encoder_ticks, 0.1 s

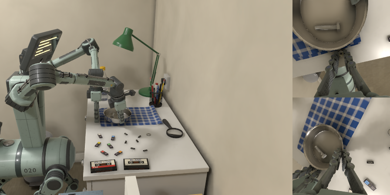R joints -37 131 35 107 135 -52 18, 542 -188 41, 15 39 -91, 24 -91 -35, 4. L joints 118 3 -103 98 -63 77 -95, 419 -118 19, 0 0 -100, -5 -100 0, 16. Torso joints 213. Camera 417 -1418 641, 18 91 -36, 98 -18 5
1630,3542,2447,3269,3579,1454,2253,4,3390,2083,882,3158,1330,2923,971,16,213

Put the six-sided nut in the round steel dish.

1628,3538,2449,3267,3583,1452,2250,0,3388,2083,879,3159,1327,2920,972,0,213
